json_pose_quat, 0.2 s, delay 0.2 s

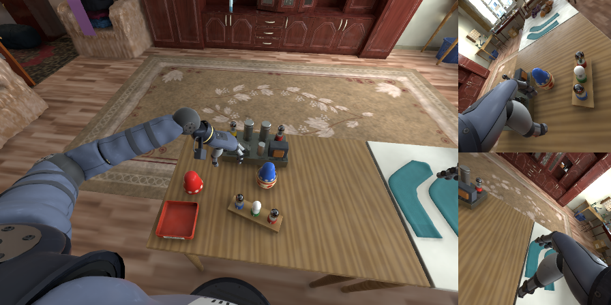R 463 -405 293, 0 0 -100, 100 0 0, 96, tips 15 -12 123, 21 106 124, 4 106 125, -13 107 122, -28 104 102. L 507 145 154, 1 -1 -100, -51 86 -2, 66, tips 15 -6 125, 24 -87 125, 7 -87 125, -10 -40 66, -21 -39 60. Base. Head 17 50. Camera 124 22 683, 61 19 -77, 29 -96 0
{"right": {"position": [0.463, -0.405, 0.293], "rotation": [0.001, -0.707, -0.707, 0.000], "gripper": 0.096, "thumb": [0.015, -0.012, 0.123], "index": [0.021, 0.106, 0.124], "middle": [0.004, 0.106, 0.125], "ring": [-0.013, 0.107, 0.122], "little": [-0.028, 0.104, 0.102]}, "left": {"position": [0.507, 0.145, 0.154], "rotation": [0.005, -0.264, 0.964, -0.009], "gripper": 0.066, "thumb": [0.015, -0.006, 0.125], "index": [0.024, -0.087, 0.125], "middle": [0.007, -0.087, 0.125], "ring": [-0.010, -0.040, 0.066], "little": [-0.021, -0.039, 0.060]}, "base": [0.000, 0.000, 0.000], "head": [0.296, 0.873]}

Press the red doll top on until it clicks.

{"right": {"position": [0.463, -0.405, 0.294], "rotation": [0.000, -0.707, -0.707, 0.000]}, "left": {"position": [0.477, 0.229, 0.139], "rotation": [0.003, -0.264, 0.964, -0.008], "ring": [-0.010, -0.040, 0.065]}}
